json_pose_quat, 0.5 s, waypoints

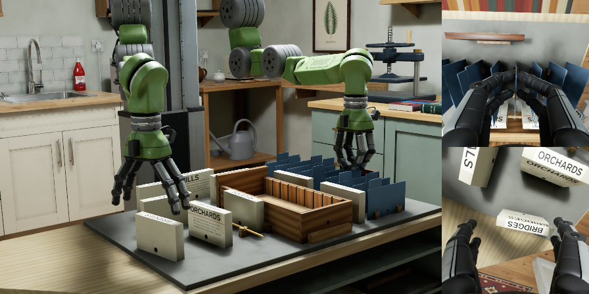R 589 -435 119, -2 1 -100, 90 43 -1, 126, tips 18 -74 147, 18 74 147, -18 74 147, -18 -74 147. L 597 161 107, -1 0 -100, 100 -1 -1, 5, tips 18 10 146, 18 -10 147, -18 -10 147, -18 10 147. Base. Camera 1609 -971 446, -80 56 -19, 58 82 -3
{"right": {"position": [0.589, -0.435, 0.119], "rotation": [0.008, -0.534, -0.845, 0.001], "gripper": 0.126, "thumb": [0.018, -0.074, 0.147], "index": [0.018, 0.074, 0.147], "middle": [-0.018, 0.074, 0.147], "ring": [-0.018, -0.074, 0.147]}, "left": {"position": [0.597, 0.161, 0.107], "rotation": [0.002, -0.710, -0.704, 0.003], "gripper": 0.005, "thumb": [0.018, 0.010, 0.146], "index": [0.018, -0.010, 0.147], "middle": [-0.018, -0.010, 0.147], "ring": [-0.018, 0.010, 0.147]}, "base": [0.000, 0.000, 0.000]}

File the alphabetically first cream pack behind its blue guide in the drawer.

{"right": {"position": [0.612, -0.449, 0.110], "rotation": [0.000, -0.634, -0.773, 0.002]}, "left": {"position": [0.596, 0.161, 0.108], "rotation": [0.001, -0.710, -0.704, 0.004], "gripper": 0.000, "thumb": [0.018, 0.002, 0.144], "index": [0.018, 0.002, 0.143], "middle": [-0.018, 0.002, 0.143], "ring": [-0.018, -0.002, 0.142]}}
